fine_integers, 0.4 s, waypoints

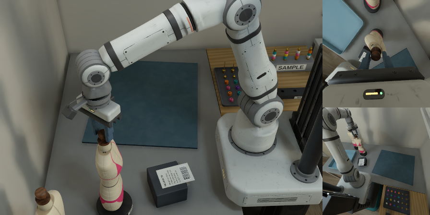R 538 161 370, 0 0 -100, 79 -62 0, 35. Base. Camera 404 871 1153, -2 -72 -70, -100 4 0
53847,16126,36995,-28226,-13709,-37,3538,0,0,0

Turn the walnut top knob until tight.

53803,16155,36960,-19258,-24769,-15,3538,0,0,0
